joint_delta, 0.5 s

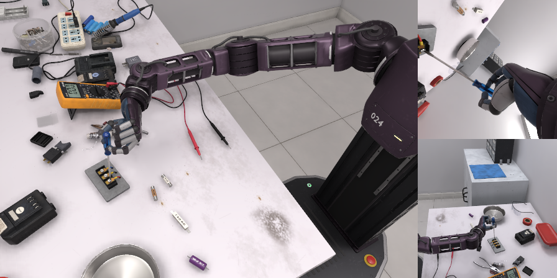R joints 67 40 -53 46 -33 53 5, 712 -224 918, 96 28 -5, -28 96 -3, 4, tips 15 27 90, 16 48 92, 6 38 53, -9 36 47, -18 33 45. Torso joints 522. Camera 732 208 1437, -34 -54 -77, -88 46 7

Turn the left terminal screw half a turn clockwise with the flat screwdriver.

R540457494379499615467496t501508497i501491495m500500501r500500500l501500500
